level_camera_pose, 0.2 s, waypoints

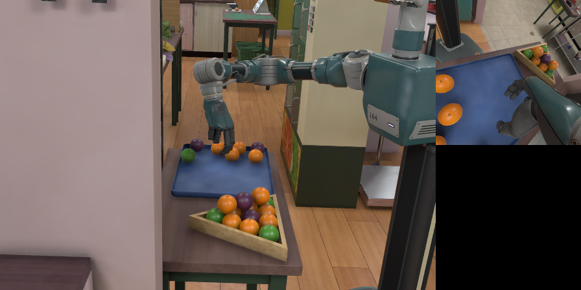R 23 549 1381, -12 96 23, 48 26 -83, 54, tips 14 12 124, 24 81 125, 6 82 126, -10 40 66, -21 39 60. Camera 1419, 1 37 93, 100 -3 0
R506637595488596523548526417054t500500500i500500500m500500500r500500500l500500500

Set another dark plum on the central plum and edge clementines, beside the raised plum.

R501639607490598518550521416055
